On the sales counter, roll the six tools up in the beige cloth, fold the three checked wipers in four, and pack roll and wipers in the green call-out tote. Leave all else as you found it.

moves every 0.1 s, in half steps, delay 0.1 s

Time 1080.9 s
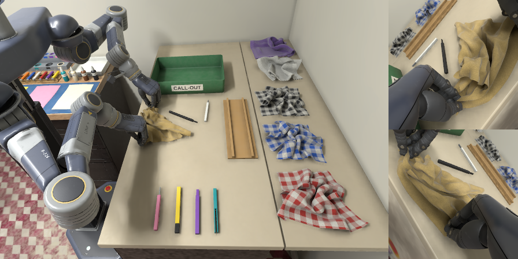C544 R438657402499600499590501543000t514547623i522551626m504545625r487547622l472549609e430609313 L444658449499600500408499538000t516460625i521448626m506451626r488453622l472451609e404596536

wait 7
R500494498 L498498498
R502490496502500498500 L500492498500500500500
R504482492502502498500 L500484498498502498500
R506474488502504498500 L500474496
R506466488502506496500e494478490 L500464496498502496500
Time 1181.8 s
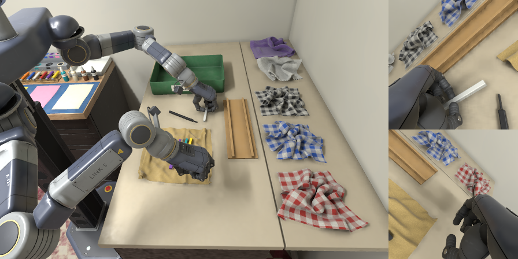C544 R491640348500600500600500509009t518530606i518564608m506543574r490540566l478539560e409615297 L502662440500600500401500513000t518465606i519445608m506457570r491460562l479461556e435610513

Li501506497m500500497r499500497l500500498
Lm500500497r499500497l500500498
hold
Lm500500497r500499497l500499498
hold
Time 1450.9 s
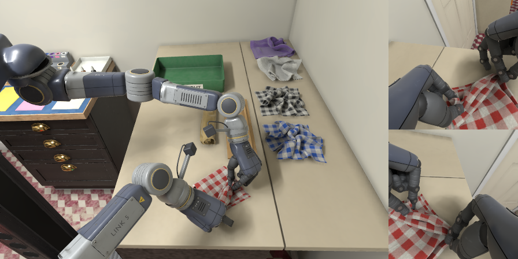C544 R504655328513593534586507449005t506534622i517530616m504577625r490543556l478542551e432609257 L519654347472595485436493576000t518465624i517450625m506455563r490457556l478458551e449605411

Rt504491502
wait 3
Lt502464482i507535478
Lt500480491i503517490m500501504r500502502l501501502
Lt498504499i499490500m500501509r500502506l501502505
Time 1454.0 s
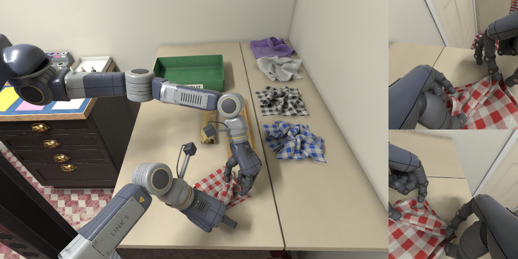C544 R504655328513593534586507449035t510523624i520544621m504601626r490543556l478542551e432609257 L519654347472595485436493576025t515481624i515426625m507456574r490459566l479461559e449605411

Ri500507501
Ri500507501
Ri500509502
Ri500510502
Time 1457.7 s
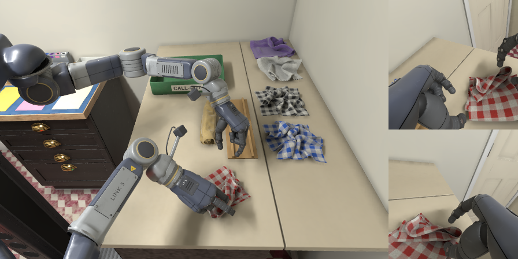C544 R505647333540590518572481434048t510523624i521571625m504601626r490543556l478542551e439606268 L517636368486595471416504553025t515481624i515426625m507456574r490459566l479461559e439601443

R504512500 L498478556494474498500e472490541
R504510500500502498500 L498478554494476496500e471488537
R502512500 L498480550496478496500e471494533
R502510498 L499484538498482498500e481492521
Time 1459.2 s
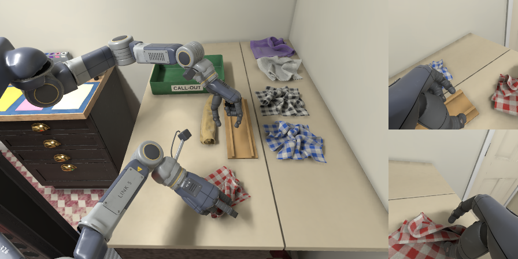C544 R507652334544589516569478431048t510523624i521571625m504601626r490543556l478542551e440609271 L517630387500593464404510527025t515481624i515426625m507456574r490459566l479461559e428597457

hold
hold
R498500496
R502500494
R506500492
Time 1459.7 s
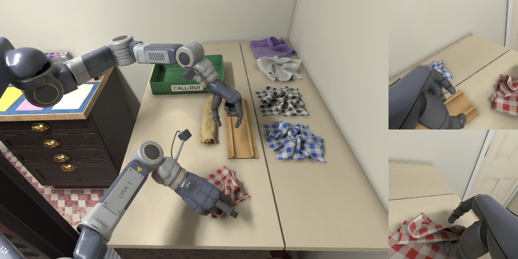C544 R508652334544589516569478431048t510523624i521571625m504601626r490543556l478542551e440609271 L518630387500593464404510527025t515481624i515426625m507456574r490459566l479461559e428597457

R508498490
R508498488500498500500
R510500488
R510500488
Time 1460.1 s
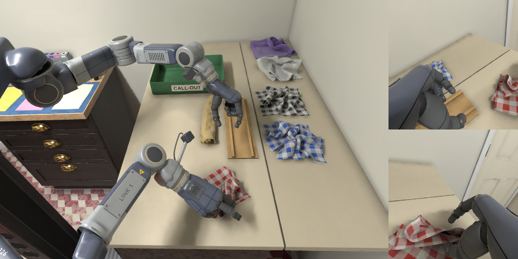C544 R510652332543589516570478432048t510523624i521571625m504601626r490543556l478542551e439609270 L518630387500593464404510527025t515481624i515426625m507456574r490459566l479461559e428597457

R510500492
R510498496
R512498502
R512498506
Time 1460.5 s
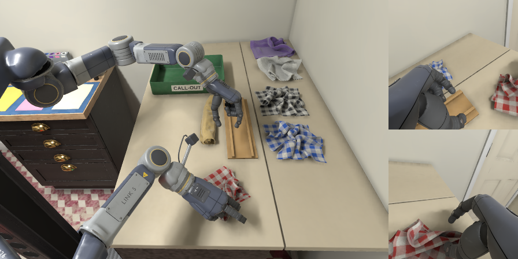C544 R513652331543589516570478432048t510523624i521571625m504601626r490543556l478542551e439609269 L518630387500593464404510527025t515481624i515426625m507456574r490459566l479461559e428597457

R510500508e507494516
R510500508
R512498508
R512498508
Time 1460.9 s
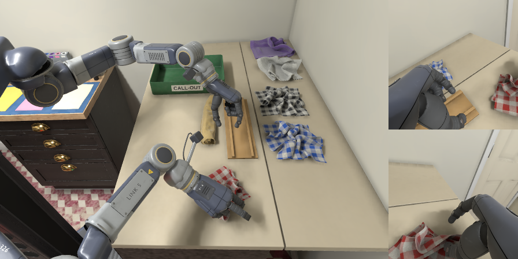C544 R516652332543589516570478432048t510523624i521571625m504601626r490543556l478542551e440608272 L518629387500593464404510527025t515481624i515426625m507456574r490459566l479461559e428597457

R510498508
R506498506
R504498502
hold
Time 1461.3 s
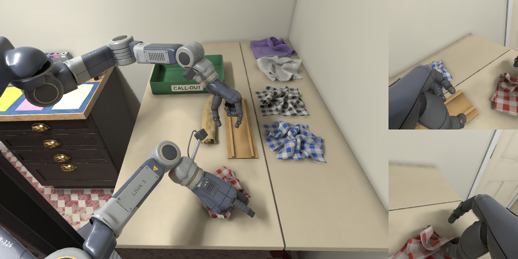C544 R518652334543589516570478432048t510523624i521571625m504601626r490543556l478542551e441608275 L518630387500593464404510527025t515481624i515426625m507456574r490459566l479461559e428597457

hold
hold
hold
R500500502
R502500504
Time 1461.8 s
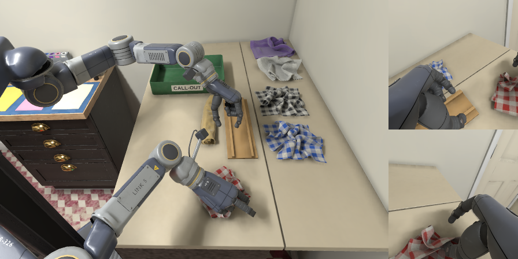C544 R519652335543589516570478432048t510523624i521571625m504601626r490543556l478542551e442608275 L518630387500593464404510527025t515481624i515426625m507456574r490459566l479461559e428597457

R504500508
R508500510
R508500512
R508500512
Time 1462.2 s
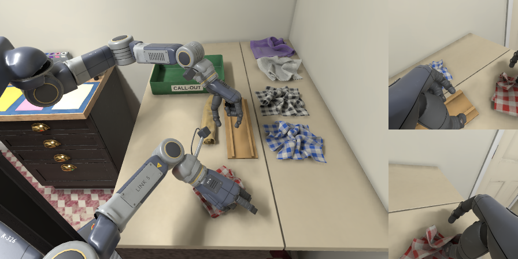C544 R521652337543589516570478432048t510523624i521571625m504601626r490543556l478542551e442609278 L518630387500593464404510527025t515481624i515426625m507456574r490459566l479461559e428597457

R510500512
R510500512
R510498510
R512498508
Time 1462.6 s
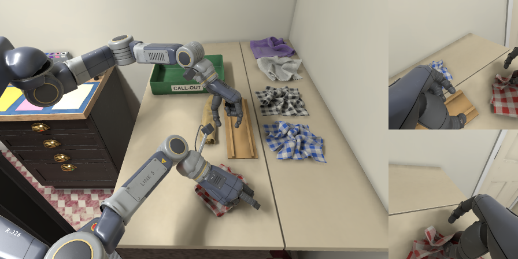C544 R523653340543589516570478432048t510523624i521571625m504601626r490543556l478542551e443609281 L518630387500593464404510527025t515481624i515426625m507456574r490459566l479461559e428597457

R512498508
R512500506e505494518
R514500505
R512498500
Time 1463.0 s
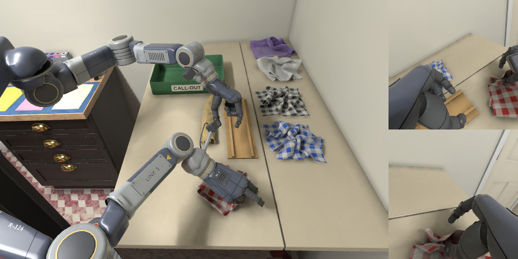C544 R526653342543589516570478432048t510523624i521571625m504601626r490543556l478542551e444608284 L518629387500593464404510527025t515481624i515426625m507456574r490459566l479461559e428597457

R512498494
R512498488
R511498486
R511498486
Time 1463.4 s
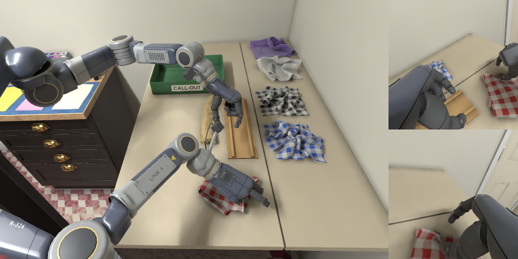C544 R530653340543589516570478432048t510523624i521571625m504601626r490543556l478542551e444608285 L518630387500593464404510527025t515481624i515426625m507456574r490459566l479461559e428597457

R511498486
R511498486
R509496486
R506492488
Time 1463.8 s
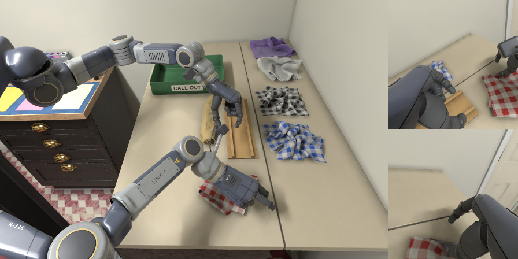C544 R532653338543589516570478432048t510523624i521571625m504601626r490543556l478542551e444608285 L518630387500593464404510527025t515481624i515426625m507456574r490459566l479461559e428597457

R504484488
R500478488
R496476490
R496474490
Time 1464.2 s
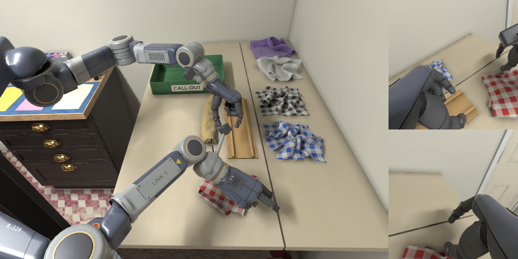C544 R533649336543589516570478432048t510523624i521571625m504601626r490543556l478542551e444607284 L518630387500593464404510527025t515481624i515426625m507456574r490459566l479461559e428597457

R496474490e502482496
R496476490
R496480492
R496486494
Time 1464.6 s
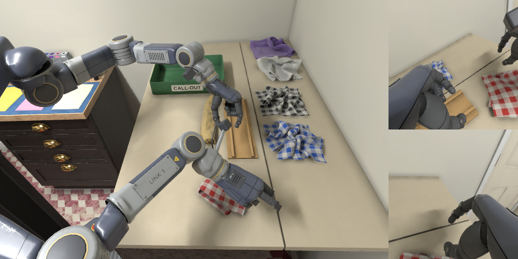C544 R533644334544589516570478432048t510523624i521571625m504601626r490543556l478542551e444604281 L518629387500593464404510527025t515481624i515426625m507456574r490459566l479461559e428597457

R498492496
hold
hold
hold
R494494494500498500500t505496500i503503500m502493499r500497510l501497509
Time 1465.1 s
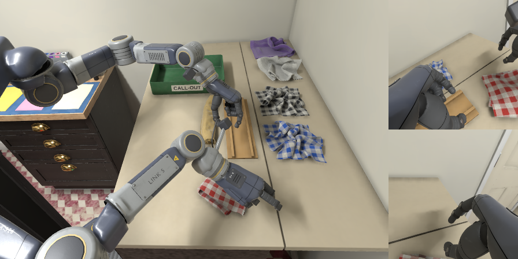C544 R533643334543589516570478432048t510523624i521571625m504601626r490543556l478542551e444603281 L518630387500593464404510527025t515481624i515426625m507456574r490459566l479461559e428597457

R490490490500494500500m502489499
R487484483500490502500i502503500m502489500
R483480479500484504500m500488500
R479474475502480504500m500488500r500500501
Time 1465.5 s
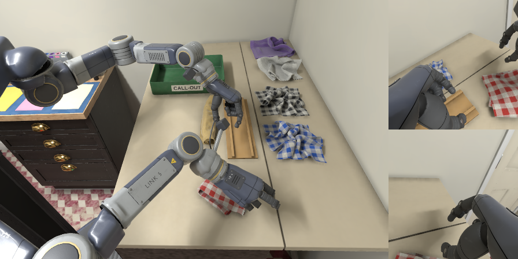C544 R532641332542589518573478435048t515520624i524574625m506592625r490540565l479539559e443602277 L518630387500593464404510527025t515481624i515426625m507456574r490459566l479461559e428597457

R475468471502476504500m500488500
R473466469502474506500t500499500i500499500m500499500e474486443
R473468469502474506500t501509499i500495499m500499499r500500499l500500499e470484443
R471470469502474504500t500500501i501500500m500497500r500500501l500500499
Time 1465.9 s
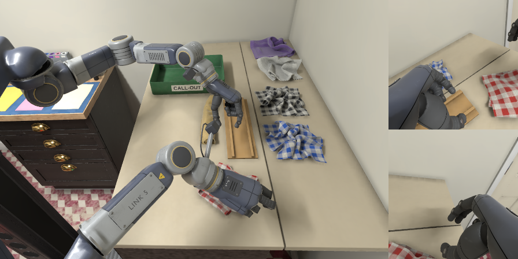C544 R527635326535590525584482449043t515519624i524574625m506579625r490540566l479539560e438600264 L518629387500593464404510527025t515481624i515426625m507456574r490459566l479461559e428597457

R469472471500476504500i500501500r500500501l500501500
R469472471500476504500r500500501l500500501 L498498500
R467474473500474504500t500498500m500497500
R471478477500478504500
